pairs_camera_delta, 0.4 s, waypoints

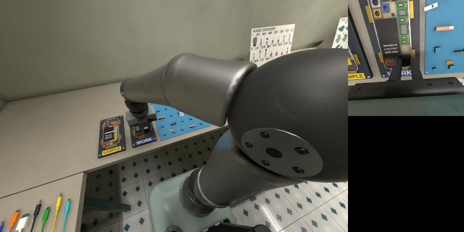R -129 62 538, 0 64 77, 94 -25 21, 19. Camera 485, 0 -65 -76

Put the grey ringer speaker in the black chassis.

position x=+0 y=+3 z=+1 rotation rx=-0.1 ry=-0.1 rz=+0.1 grip=-4
